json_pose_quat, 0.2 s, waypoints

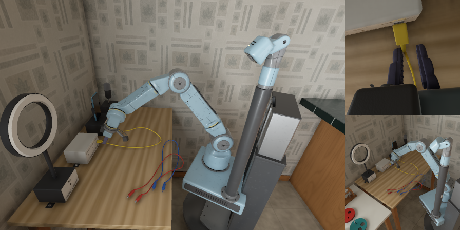R 596 317 44, 39 20 -90, 45 -89 0, 20. Base. Camera -25 825 631, 37 -79 -49, -89 -45 5
{"arm": {"position": [0.596, 0.317, 0.044], "rotation": [0.053, -0.949, -0.225, -0.216], "gripper": 0.020}, "base": [0.000, 0.000, 0.000]}

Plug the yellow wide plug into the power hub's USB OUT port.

{"arm": {"position": [0.597, 0.317, 0.044], "gripper": 0.001}}
